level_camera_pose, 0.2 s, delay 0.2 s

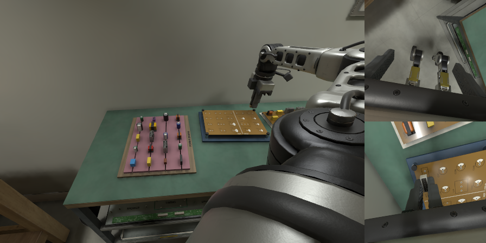R 308 377 574, 0 100 0, 1 0 -100, 11. L -340 253 51, 0 100 0, 64 0 77, 110. Base. Head -50 40. Camera 1275, 0 64 77, 100 0 0
R577594393500600500501500400011 L415563263500600500564500577110 B500500500 E500500

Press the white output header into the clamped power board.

R577598393500600500501500400000
